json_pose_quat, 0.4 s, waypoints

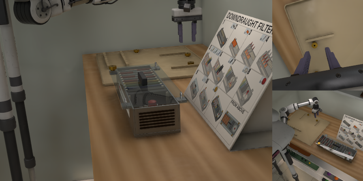R 818 28 919, 0 0 -100, -100 1 0, 40. Base. Camera 393 -1544 1232, 12 94 -30, 99 -15 -6
{"arm": {"position": [0.818, 0.028, 0.919], "rotation": [0.000, 0.704, -0.710, -0.001], "gripper": 0.040}, "base": [0.000, 0.000, 0.000]}

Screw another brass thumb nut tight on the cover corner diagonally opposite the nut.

{"arm": {"position": [0.835, 0.041, 0.875], "rotation": [-0.002, 0.705, -0.709, 0.001]}}
